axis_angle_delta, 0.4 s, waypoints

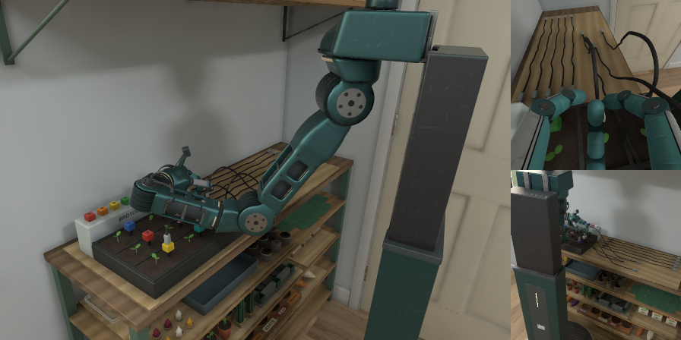R 457 1 987, -24 -83 -51, -73 50 -47, 21, tips 0 -24 156, 17 10 147, 11 -6 131. Base. Camera -101 779 1476, 41 -82 -41, -89 -46 3

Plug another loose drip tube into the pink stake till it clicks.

position: 0.1 0.0 -0.1; rotation: -0.44 -0.52 0.73 0.6; gripper: 1.6; thumb: 0.0 0.9 -0.3; index: 0.2 0.1 0.5; middle: -0.1 0.0 0.0
base: 0.0 0.0 0.0
